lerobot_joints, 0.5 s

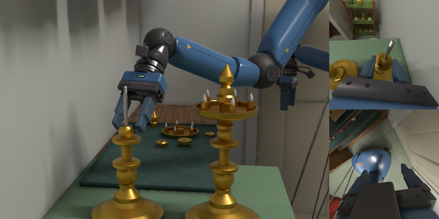R joints 0 -26 132 0 -106 0, 272 -215 843, 0 0 -100, 0 -100 0, 94. L joints 57 29 83 -28 -76 -142, 350 806 986, -7 70 -71, 99 11 0, 46. Torso joints 693. Base. Camera -180 1589 1230, 48 -85 -22, -87 -49 0
{"right_j1.pos": -0.1, "right_j2.pos": -25.7, "right_j3.pos": 131.7, "right_j4.pos": 0.0, "right_j5.pos": -106.1, "right_j6.pos": 0.1, "right_grip.pos": 100, "left_j1.pos": 56.5, "left_j2.pos": 29.5, "left_j3.pos": 82.6, "left_j4.pos": -27.6, "left_j5.pos": -76.1, "left_j6.pos": -142.5, "left_grip.pos": 49, "t1.pos": 692.9, "forward.pos": 0.0, "left.pos": 0.0, "turn_left.pos": 0.0}

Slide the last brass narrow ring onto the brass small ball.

{"right_j1.pos": -0.1, "right_j2.pos": -25.7, "right_j3.pos": 131.7, "right_j4.pos": 0.0, "right_j5.pos": -106.1, "right_j6.pos": 0.1, "right_grip.pos": 100, "left_j1.pos": 48.6, "left_j2.pos": 13.2, "left_j3.pos": 106.0, "left_j4.pos": -25.7, "left_j5.pos": -81.6, "left_j6.pos": -147.4, "left_grip.pos": 57, "t1.pos": 692.9, "forward.pos": 0.0, "left.pos": -0.1, "turn_left.pos": 0.0}
